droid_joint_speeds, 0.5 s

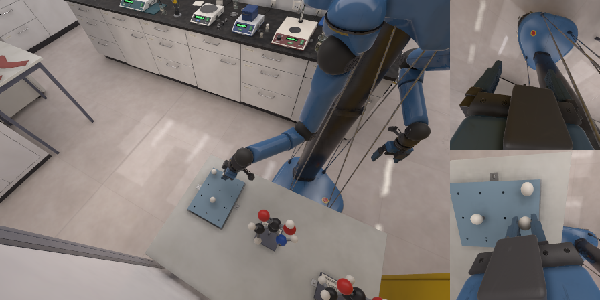R joints 55 -6 109 -16 -85 46, 249 -563 81, -5 -40 -92, -98 21 -3, 26. L joints -1 -60 135 0 -75 1, 81 216 63, 0 0 -100, 0 -100 0, 94. Torso joints 804. Base. Camera 677 -455 1002, -52 -12 -84, -12 99 -6

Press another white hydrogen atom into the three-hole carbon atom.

[0.53, 0.03, 0.04, 1.16, -0.06, -0.10, 1.00, 0.01, 0.00, 0.00, 0.00, 0.00, -0.01, 0.00, 0.000, 0.000, 0.000, 0.000]
